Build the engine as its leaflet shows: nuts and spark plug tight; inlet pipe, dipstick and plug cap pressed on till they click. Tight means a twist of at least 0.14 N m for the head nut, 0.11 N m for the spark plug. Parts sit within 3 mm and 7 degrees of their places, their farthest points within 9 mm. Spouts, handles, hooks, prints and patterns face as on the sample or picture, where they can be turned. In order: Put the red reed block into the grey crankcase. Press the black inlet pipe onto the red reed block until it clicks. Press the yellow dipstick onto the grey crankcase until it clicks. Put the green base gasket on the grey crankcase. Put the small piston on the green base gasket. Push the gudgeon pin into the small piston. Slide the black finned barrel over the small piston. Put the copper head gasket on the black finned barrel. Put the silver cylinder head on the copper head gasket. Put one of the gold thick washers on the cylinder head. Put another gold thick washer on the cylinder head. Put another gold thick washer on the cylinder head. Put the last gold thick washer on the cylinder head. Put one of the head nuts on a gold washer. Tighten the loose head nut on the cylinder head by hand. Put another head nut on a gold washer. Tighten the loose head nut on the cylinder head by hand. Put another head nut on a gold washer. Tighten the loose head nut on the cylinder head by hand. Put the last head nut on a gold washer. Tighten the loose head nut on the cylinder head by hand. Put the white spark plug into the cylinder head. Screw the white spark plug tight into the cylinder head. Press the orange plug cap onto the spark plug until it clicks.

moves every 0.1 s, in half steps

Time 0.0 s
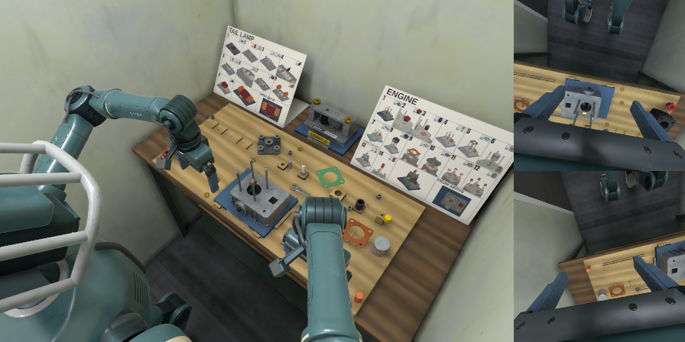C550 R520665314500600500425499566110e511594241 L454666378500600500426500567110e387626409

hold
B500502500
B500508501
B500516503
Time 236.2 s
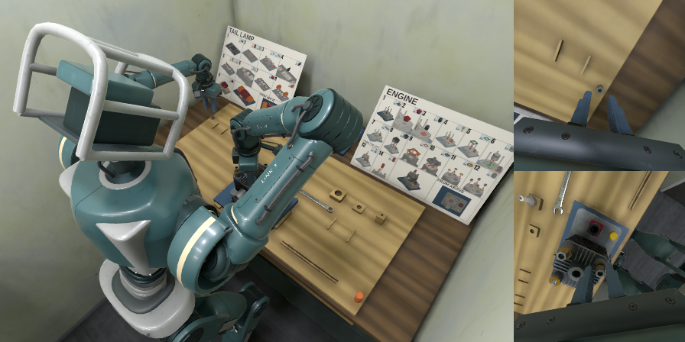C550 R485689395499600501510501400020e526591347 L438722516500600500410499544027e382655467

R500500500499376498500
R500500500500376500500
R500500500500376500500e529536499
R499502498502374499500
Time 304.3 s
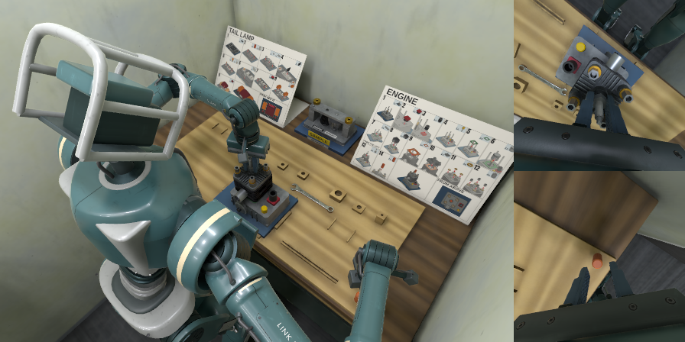C550 R556719322501600501506500400035e524653255 L485690405500600500409501542019e430643457

L499504506501626502500
L499504506500626500500
L499504506500626500500
L499504506501624502500
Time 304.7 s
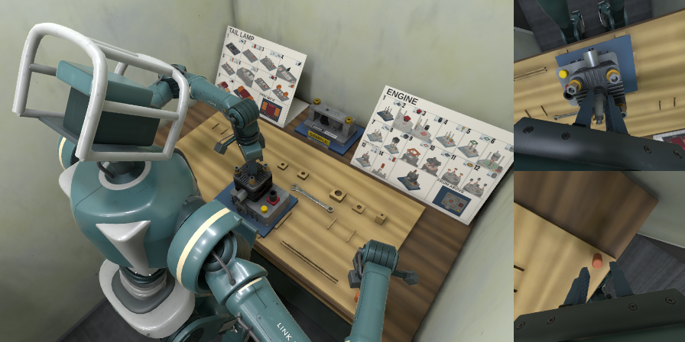C550 R556719322501600500506500400035e524653255 L485690405500600500476500597019e430643457

L501504504501626502500
L501504504500624500500
L500504503500618500500
L500504503500578500500
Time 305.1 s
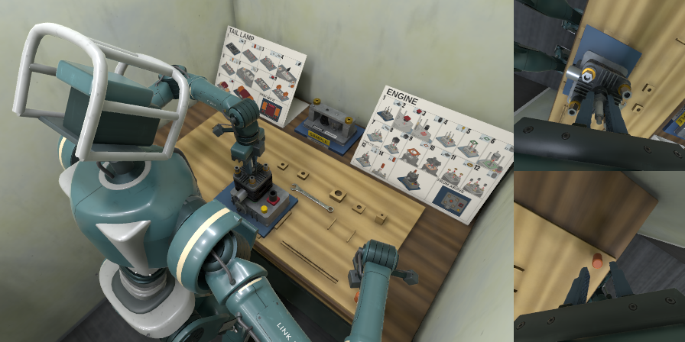C550 R556719322501600500506500400035e524653255 L485690406500600500555500583019e430644457

hold
hold
hold
L500504503500468500510
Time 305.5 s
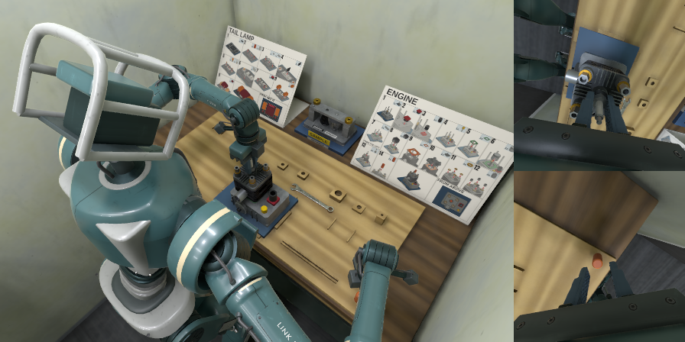C550 R556719322501600500506500400035e524653255 L485690406500600500559500581020e430644457

L500504503500430500500
L500502500500400500500
L500498500500386500500
L500498500500376500500
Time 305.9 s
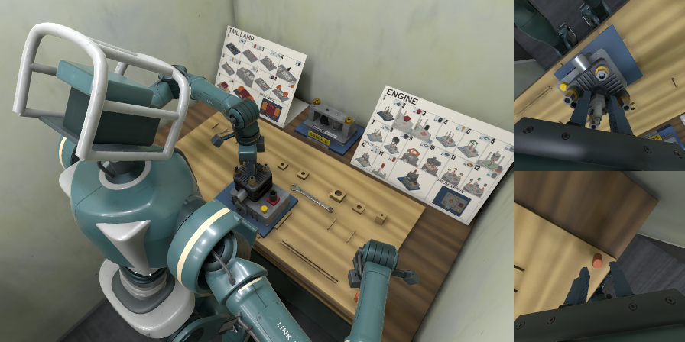C550 R556719322501600500506500400035e524653255 L485691406500600500490500600029e430644457

L500500500500374500500e501492502
L500500500501374502500
L500498500500374500500
L500498500502374499500
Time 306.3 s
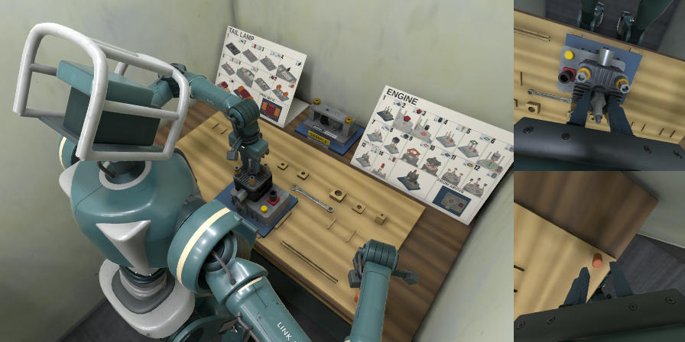C550 R556719322501600500506500400035e524653255 L485691406500600500416500554029e430643457

L500500500502374499500
L500500500500374500500
L500500500500376500500
L500500500500376500500
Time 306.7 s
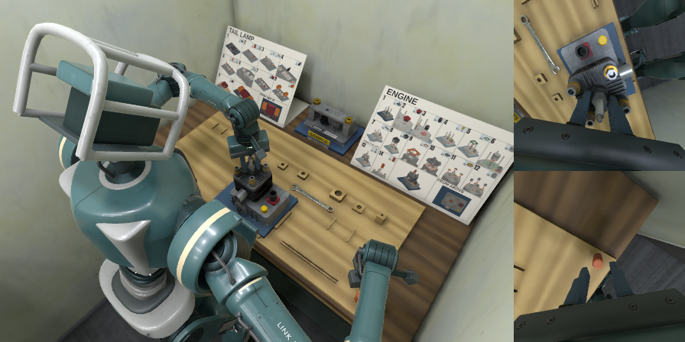C550 R556719322501600500506500400035e524653255 L485691406500600500405500468029e430642457

L500500500500376500500
L500500500500372500500
L500500500500374500500
L500500500502374499500
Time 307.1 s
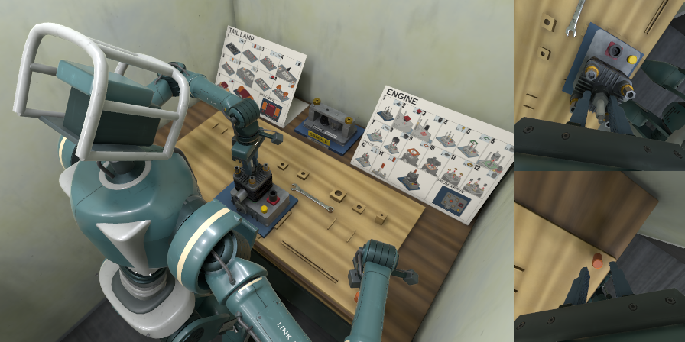C550 R556719322501600500506500400035e524653255 L485691406500600500466500406029e430641457

L500500500502374499500
L500498500500374500500
L500498500500374500500
L500498500500374500500
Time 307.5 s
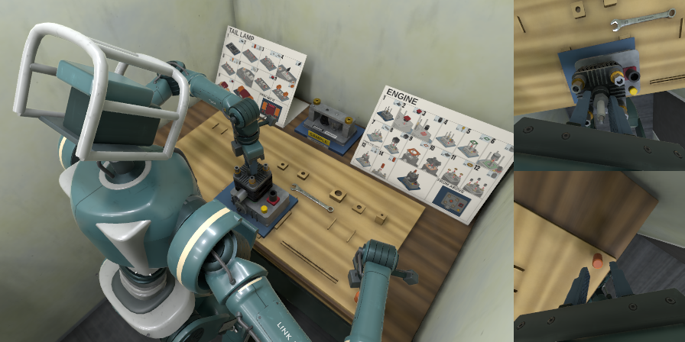C550 R556719322501600500506500400035e524653255 L485690406500600500552500415029e430641457

L500500500500374500500
L500500500500374500500
L500500500500384500500
L500500500500424500500
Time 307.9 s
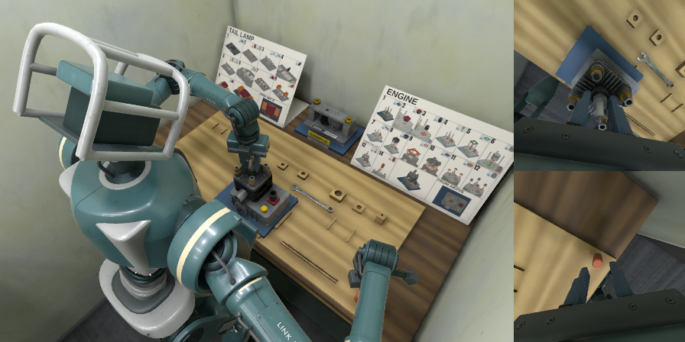C550 R556719322501600500506500400035e524653255 L485690406500600500598500482029e430640457

L500500500500470500500
hold
hold
L500500500501508502471
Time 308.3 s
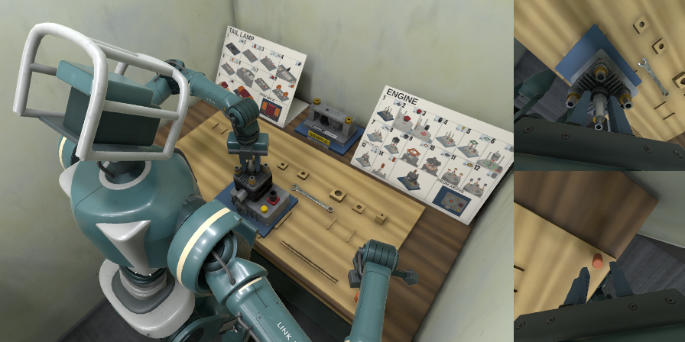C550 R556719322501600500506500400035e524653255 L485690406500600500599500487029e429639457

L500500500500522500500
L500500500500560500500
L497500500500596500500
L497500500500616500500
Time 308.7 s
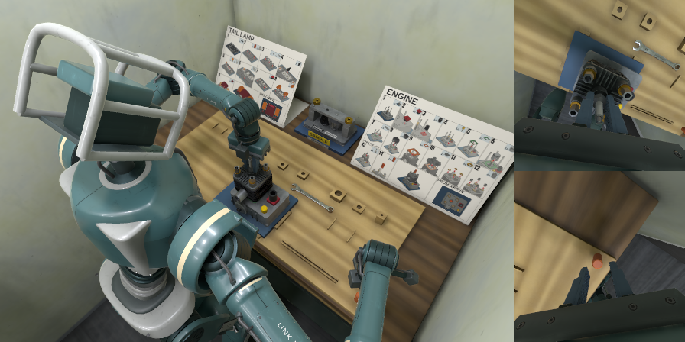C550 R556719322501600500506500400035e524653255 L486690406500600500582500442019e430640457

L497500500500622500500
L496500501500622500500
L496500501500622500500
L496500501500622500500
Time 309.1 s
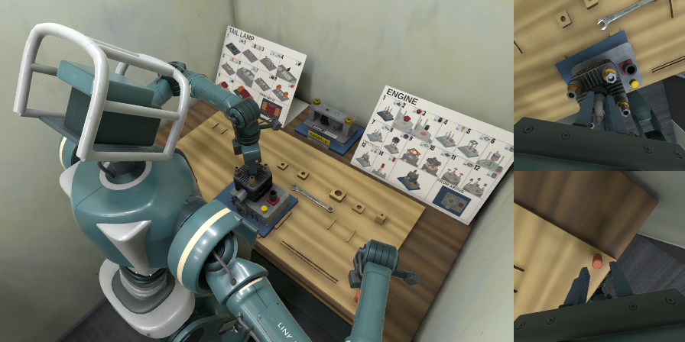C550 R556719322501600500506500400035e524653255 L486690406501600500510500400019e430641457

L495500504500622500500
L495502504500622500500
L495502504501622502500
L496502505501622502500
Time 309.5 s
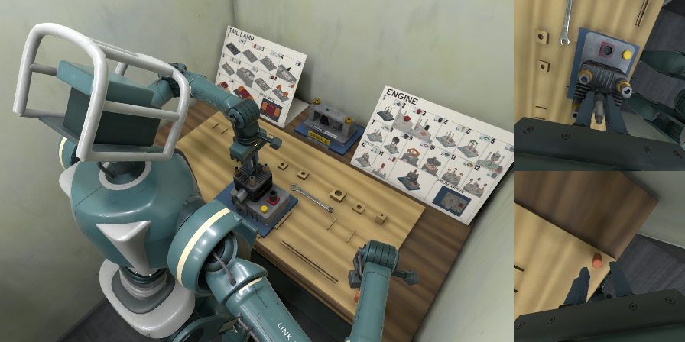C550 R556719322501600500506500400035e524653255 L486690405501600500431500428019e430642457

L496502505501622502500
L496502505501622502500
L497502507501622502500
L497502507501622502500
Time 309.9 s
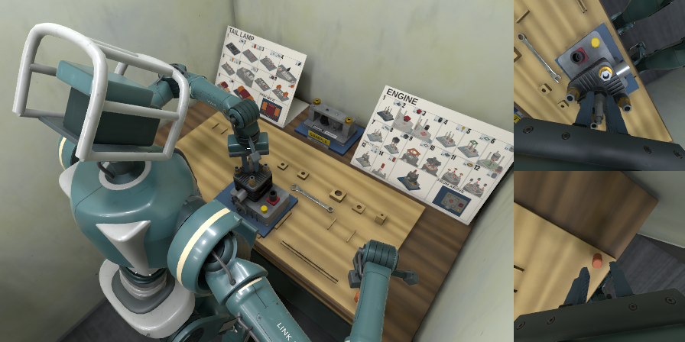C550 R556719322501600501506500400035e524653255 L486690405501600500400501506019e430643457

L497502507501622502500
L497502507501622502500
L500502507500620500500
L500502507500622500500
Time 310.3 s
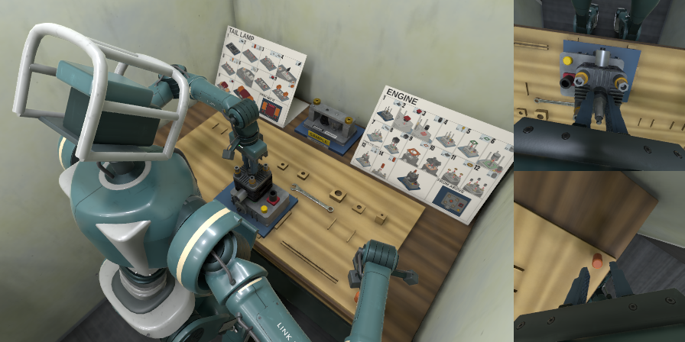C550 R556719322501600501506500400035e524653255 L485690405500600500439501579019e430643457

L500502507501620502500
L501502504500622500500e501496502
L501502504500622500500
L501502504500622500500
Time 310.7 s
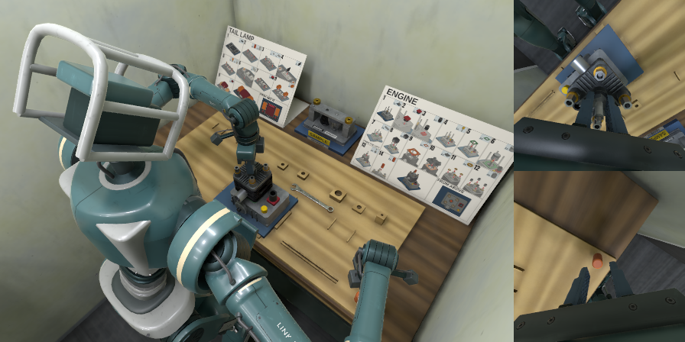C550 R556719322501600500506500400035e524653255 L485690406500600500521500598019e430643457

L502502503500614500500
L501502502500574500500
L501502502
hold
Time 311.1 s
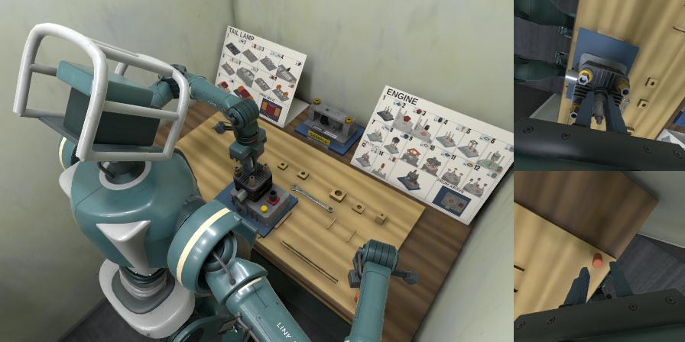C550 R556719322501600500506500400035e524653255 L485690406500600500560500580019e430644457

hold
L501502502500466500510
L501502502500430500500
L501502502500400500500
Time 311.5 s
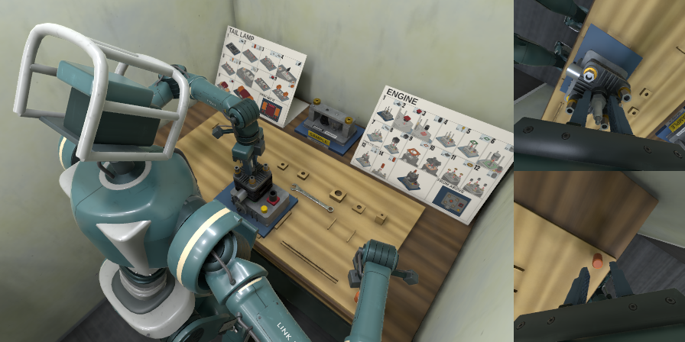C550 R556719322501600500506500400035e524653255 L485691406500600500532500595029e430644457

L500500500500384500500
L500498500500376500500
L500498500500374500500
L500500500500374500500
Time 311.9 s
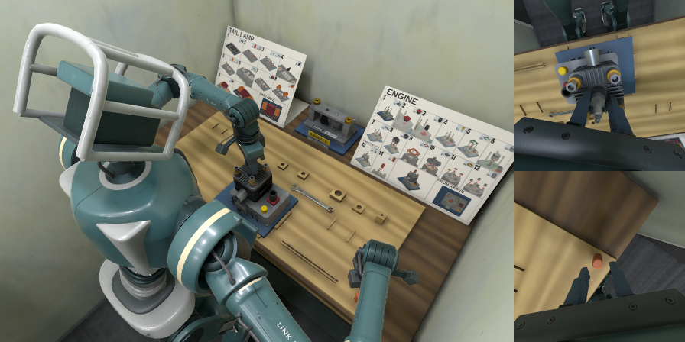C550 R556719322501600500506500400035e524653255 L485691406500600500447500585029e430643457

L500500500500374500500
L500500500500376500500
L500500500501374502500
L500500500501374502500
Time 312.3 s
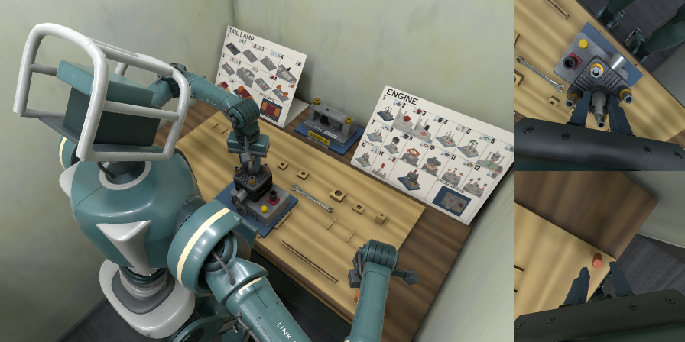C550 R556719322501600500506500400035e524653255 L485691406500600500401500512029e430643457

L500500500502374499500
L499500498502374499500
L499500498500374500500
L500500500500376500500
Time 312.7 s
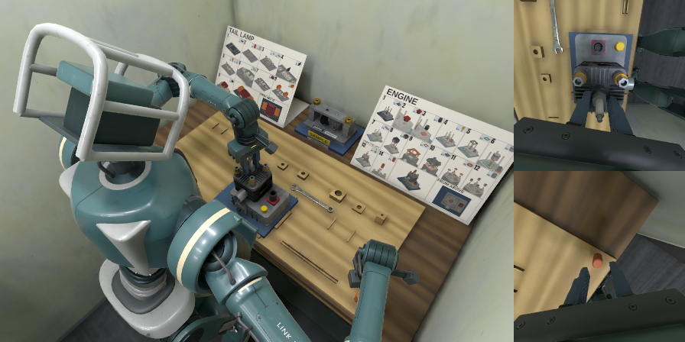C550 R556719322501600500506500400035e524653255 L485691406500600500429500430029e430642457

L501500502500374500500
L500500500500374500500
L500500500502374499500
L500500500502376499500
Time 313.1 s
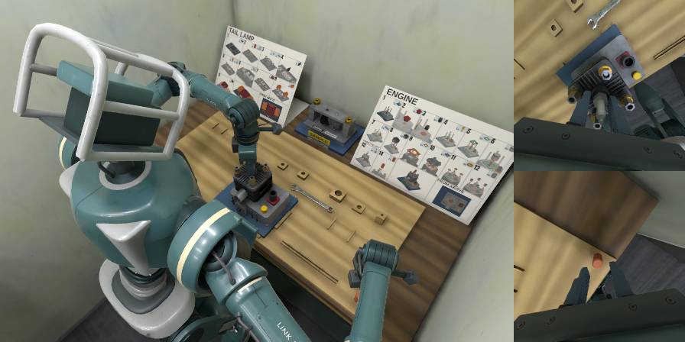C550 R556719322501600500506500400035e524653255 L485691406500600500510500400029e430641457

L500500500500374500500
L500500500500372500500
L500500500500374500500
L500500500500374500500
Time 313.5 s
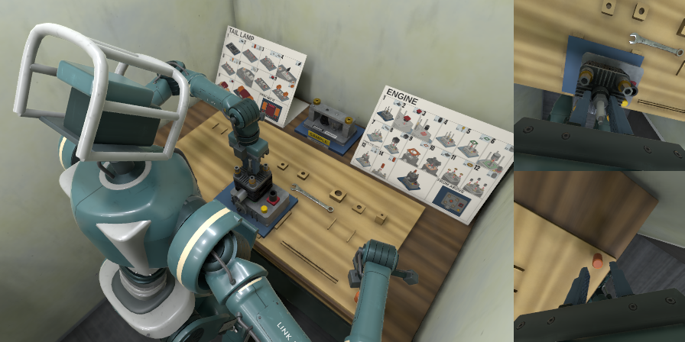C550 R556719322501600500506500400035e524653255 L485691406500600500584500445029e430640457

L500500500500382500500
L500500500500422500500
hold
hold
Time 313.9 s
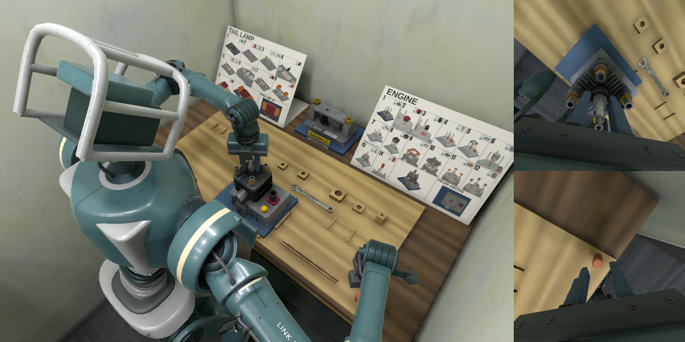C550 R556719322501600500506500400035e524653255 L485691406500600500599500488029e429640457

hold
L500500500500508500471
L500500500500522500500
L500500500500560500500
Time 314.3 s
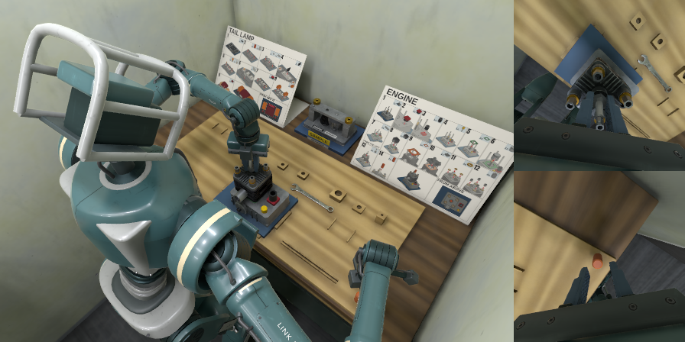C550 R556719322501600500506500400035e524653255 L486691406501600500597499477019e430640457

L498500501501596502500
L498500501501618502500
L498500501500620500500
L496500501500622500500
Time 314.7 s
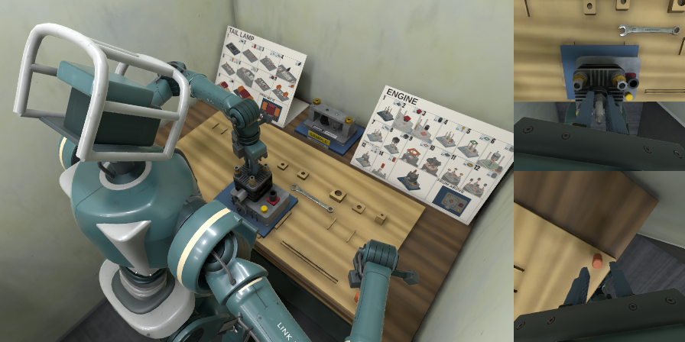C550 R556719322501600500506500400035e524653255 L486691406500600500550500414019e430641457

L497500502500622500500
L497500502500624500500
L497500502500622500500
L495500504501622502500e497496502
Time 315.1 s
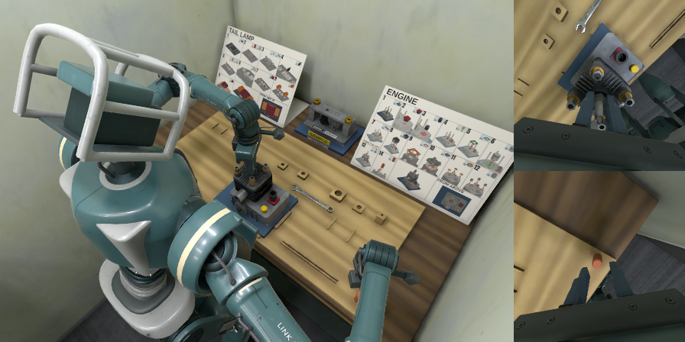C550 R556719322501600500506500400035e524653255 L486691405501600500467500406019e430642457

L495500504501622502500
L496500505501622502500
L496500505500622500500
L496500505500622500500
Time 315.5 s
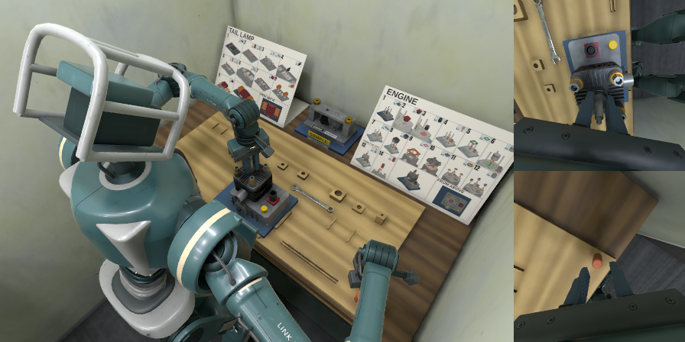C550 R556719322501600500506500400035e524653255 L486691405501600500407500464019e430642457

L497500507501622502500
L497500507501620502500
L497500507501620502500
L499500506501622502500
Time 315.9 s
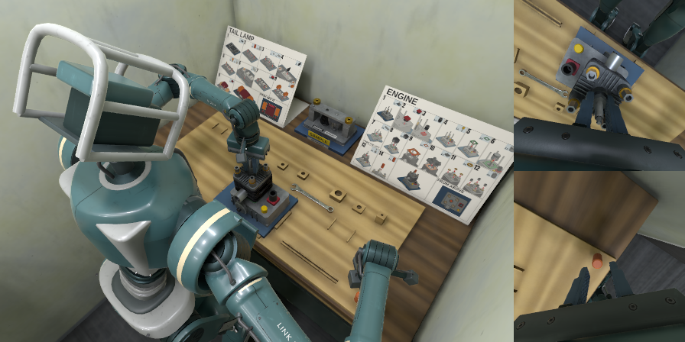C550 R556719322501600500506500400035e524653255 L485691405500600500412500547019e430643457

L499500506500622500500
L499500506500622500500
L499500506500620500500
L501500504500622500500
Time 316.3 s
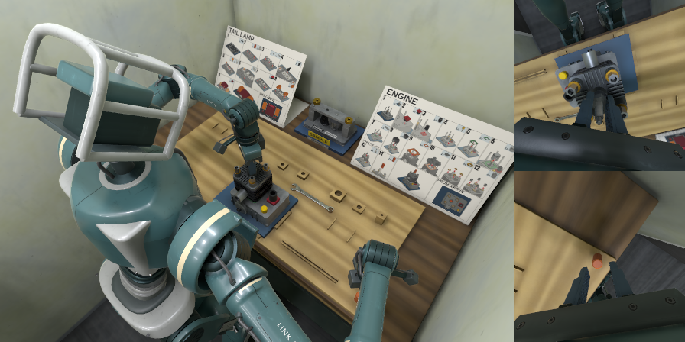C550 R556719322501600500506500400035e524653255 L485691405500600500478500597019e430644457

L501500504500622500500
L501500504500622500500
L501500504500614500500
L501500502500574500500
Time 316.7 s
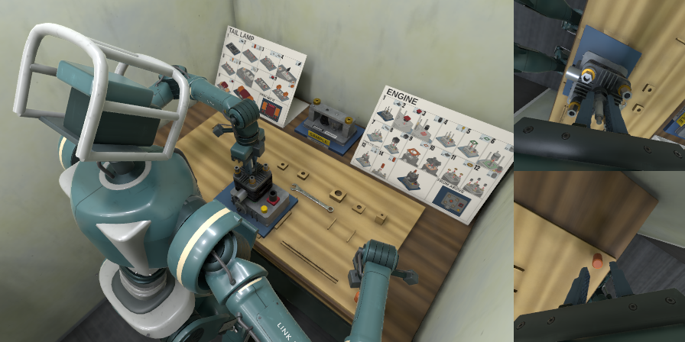C550 R556719322501600500506500400035e524653255 L485691406500600500555500583019e430644457

hold
L501500502500506500500
hold
hold
L501500502500466500510
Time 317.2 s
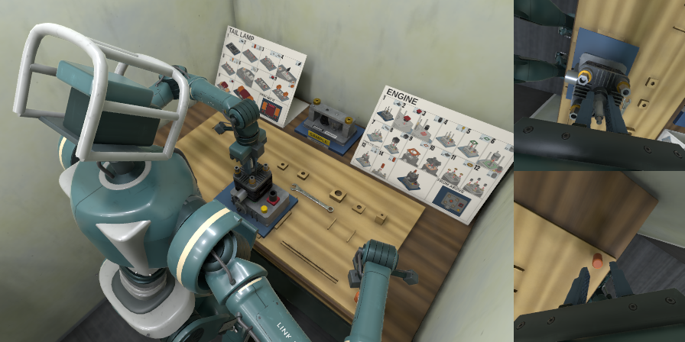C550 R556719322501600500506500400035e524653255 L485691406500600500560500580019e430644457

L501500502500430500500
L501500502500400500500
L500500500500384500500
L500500500500376500500
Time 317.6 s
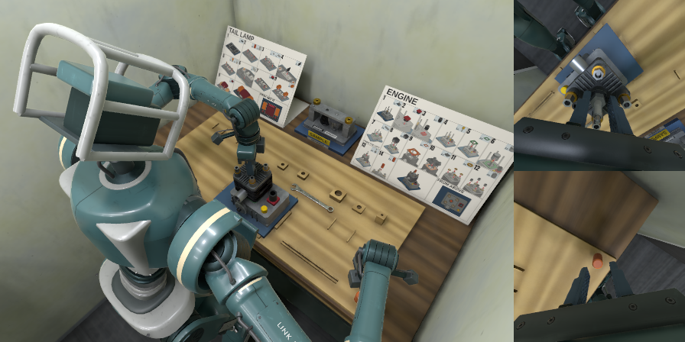C550 R556719322501600500506500400035e524653255 L485691406500600500501500600029e430644457

L500500500500376500500
L500500500502374499500e501492502
L499500498502374499500
L499500498500374500500
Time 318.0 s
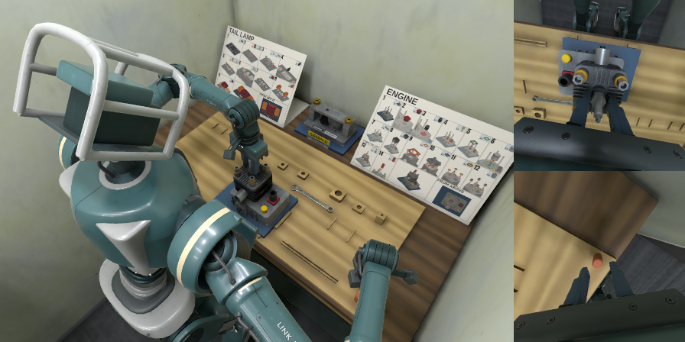C550 R556719322501600500506500400035e524653255 L485691406500600501422500563029e430643457

L500500500500374500500
L501500502500374500500
L500500500500374500500
L500500500500374500500
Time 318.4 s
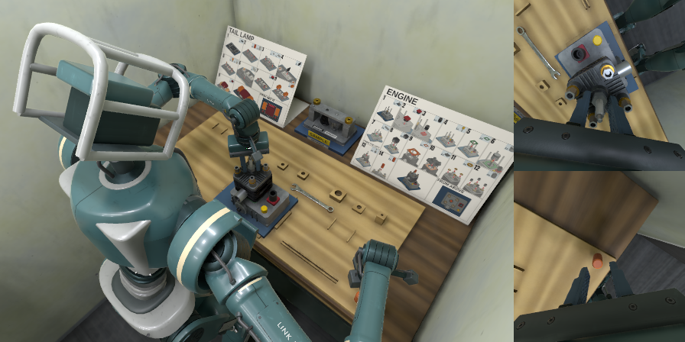C550 R556719322501600500506500400035e524653255 L485691406500600500402500479029e430643457

L500500500500374500500
L500500500500374500500
L500500500500374500500
L500500500502374499500
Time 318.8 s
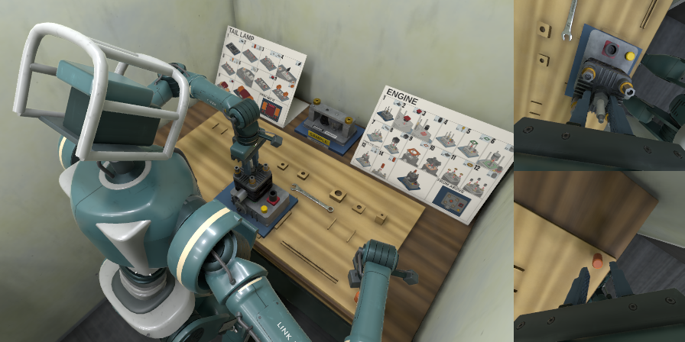C550 R556719322501600500506500400035e524653255 L485691406500600500456500410029e430642457

L500500500502376499500
L499500498500374500500
L500500500500374500500
L500500500500374500500
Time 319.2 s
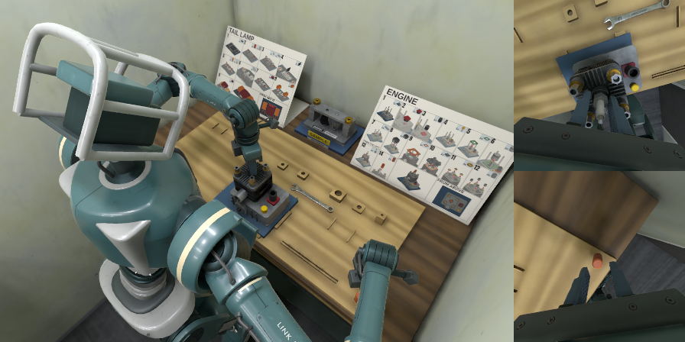C550 R556719322501600500506500400035e524653255 L485691406500600500542500409029e430641457

L500500500500374500500
L500500500500374500500
L500500500500384500500e498490501
Re499502498 L500500500500424500500
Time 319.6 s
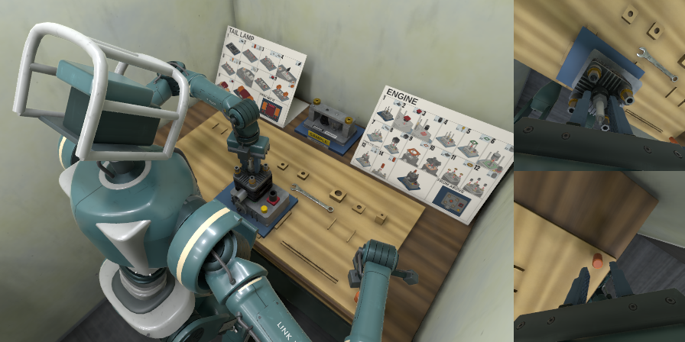C550 R556719322501600500506500400035e524652255 L485691406500600500597500474029e430640457

hold
hold
L501498502500500500500
L500500500500502500471
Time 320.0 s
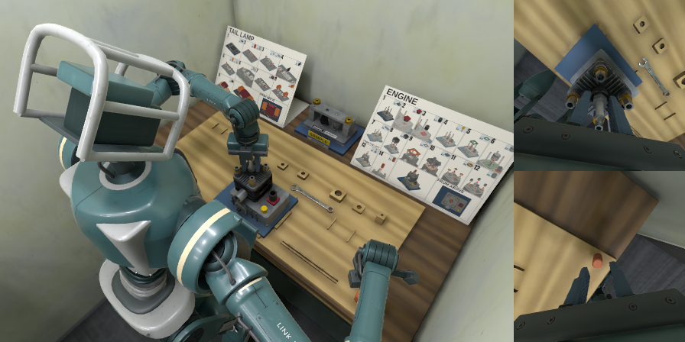C550 R556719322501600500506500400035e524653255 L485691406500600500599500488029e430640457

L500500500500508500500
L500500500500522500500
L497500500500558500500
L497500500501596502500
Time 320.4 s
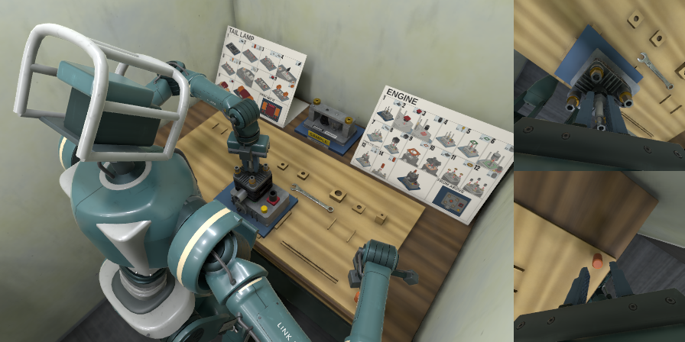C550 R556719322501600500506500400035e524653255 L486691406501600500595499469019e430641457

L497500500501618502500
L497500500500622500500
L496500501500624500500
L496500501500622500500e497498502
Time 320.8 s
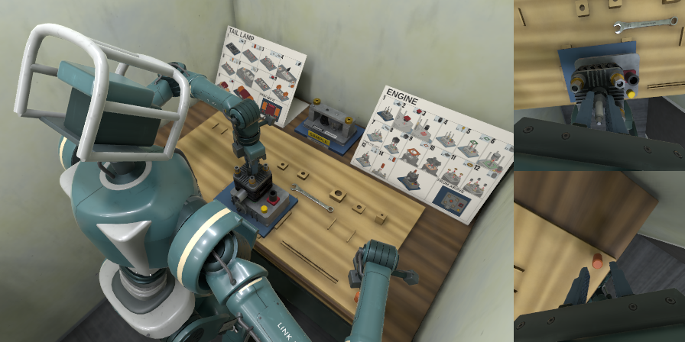C550 R556719322501600500506500400035e524653255 L486691406501600500540500408019e430642457

L496500501500622500500
L495500504500622500500
L495500504501622502500
L495500504501622502500
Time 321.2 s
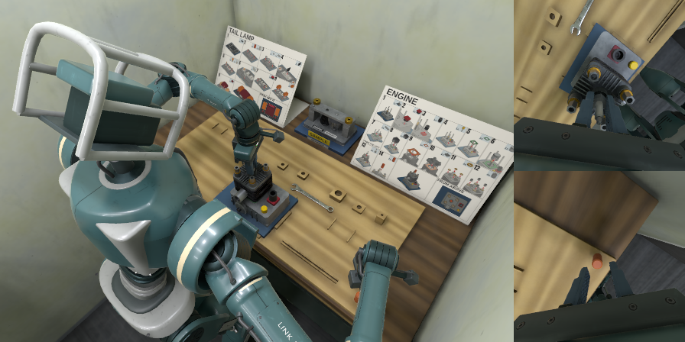C550 R556719322501600500506500400035e524652255 L486691405500600500457500410019e430642457

L496500505500622500500
L496500505500622500500
L496500505501622502500
L497500507501622502500
